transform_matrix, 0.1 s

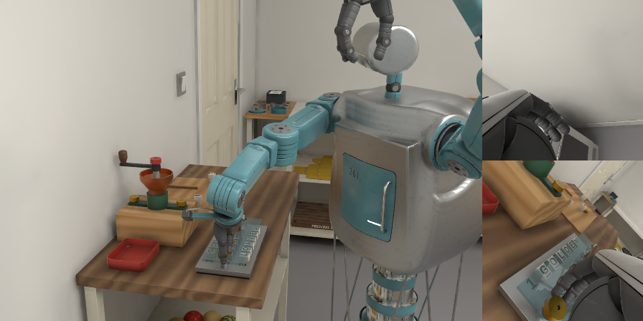R 529 -46 905, -1 1 -100, -51 -86 0, 32, tips 15 22 124, 25 69 126, 6 69 126. L 451 300 1406, 0 0 -100, -100 0 0, 45, tips 15 -17 124, 21 -77 125, 4 -77 125. Base. Camera 985 899 1471, -45 -84 -30, -89 47 1
right matrix: 0.860 -0.511 -0.007 0.529 -0.511 -0.860 0.007 -0.046 -0.010 -0.003 -1.000 0.905; gripper: 0.032; thumb: 0.015 0.022 0.124; index: 0.025 0.069 0.126; middle: 0.006 0.069 0.126
left matrix: 0.001 -1.000 0.000 0.451 -1.000 -0.001 0.000 0.300 0.000 0.000 -1.000 1.406; gripper: 0.045; thumb: 0.015 -0.017 0.124; index: 0.021 -0.077 0.125; middle: 0.004 -0.077 0.125
base: 0.000 0.000 0.000

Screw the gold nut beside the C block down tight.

right matrix: 0.859 -0.511 -0.005 0.529 -0.511 -0.859 0.006 -0.046 -0.007 -0.003 -1.000 0.905; gripper: 0.038; thumb: 0.015 0.021 0.124; index: 0.024 0.075 0.125; middle: 0.006 0.072 0.126
left index: 0.021 -0.076 0.125
